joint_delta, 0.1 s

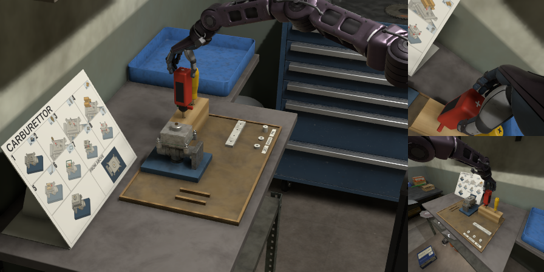R joints 72 120 -121 40 134 -35 1, -77 -789 1131, 2 3 -100, -4 -100 -3, 54, tips 12 6 105, 18 72 105, 3 73 105, -10 73 102, -23 75 92. Torso joints 844. Base. Camera 1508 -36 2002, -78 -34 -53, -40 92 1

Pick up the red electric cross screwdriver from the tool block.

R550485454480492509505500t500500500i500500500m500500500r500500500l500500500
